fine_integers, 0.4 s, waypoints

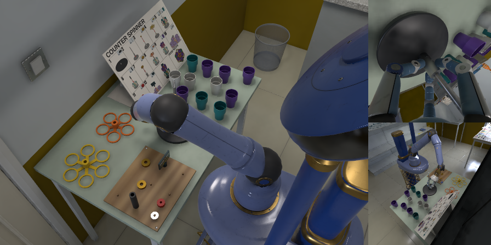R 464 -157 58, -12 -60 -79, -17 -77 62, 23, tips 0 -19 146, 18 10 146, -17 9 146. Base. Camera -27 550 1156, 33 -51 -79, -86 -51 -2
46422,-15743,5835,24648,-2622,-832,2334,0,-1875,14559,1792,1012,14612,-1737,925,14627,0,0,0

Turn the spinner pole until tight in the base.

46465,-15751,5915,24265,-5526,-1821,683,0,193,13463,-1111,-547,12648,1149,-675,12620,5,17,2
